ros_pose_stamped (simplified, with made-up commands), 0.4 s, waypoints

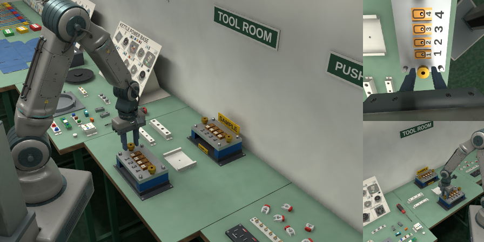R 341 -208 96, 0 1 -100, -74 67 1, 35. Base. Camera -789 -606 943, 83 15 -53, 18 -98 0
pose: {position: {x: 0.3409, y: -0.2084, z: 0.0959}, orientation: {x: -0.405, y: 0.914, z: 0.004, w: 0.000}}
gripper: {position: 0.0353}
base: {forward: 0.0000, left: 0.0000, turn_left: 0.000}

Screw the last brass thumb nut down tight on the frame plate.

pose: {position: {x: 0.3412, y: -0.2082, z: 0.0959}, orientation: {x: -0.784, y: 0.621, z: 0.004, w: 0.003}}
